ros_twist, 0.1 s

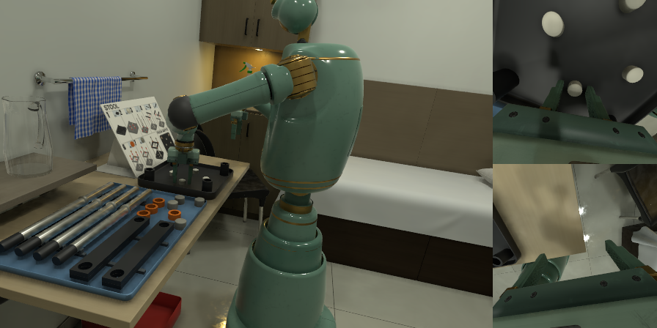R 331 -347 899, 0 0 -100, 0 -100 0, 110. L 431 75 787, 0 1 -100, -97 -25 0, 42. Base. Camera 24 1171 1231, 15 -94 -29, -98 -19 11

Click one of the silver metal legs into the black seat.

right_twist: {linear: {x: 0.000, y: 0.000, z: 0.000}, angular: {x: 0.00, y: 0.00, z: 0.00}}
right_gripper: {position: 0.110}
left_twist: {linear: {x: -0.003, y: -0.007, z: 0.038}, angular: {x: 0.00, y: 0.00, z: 0.00}}
left_gripper: {position: 0.042}
cmd_vel: {linear: {x: 0.000, y: 0.000}, angular: {z: 0.00}}
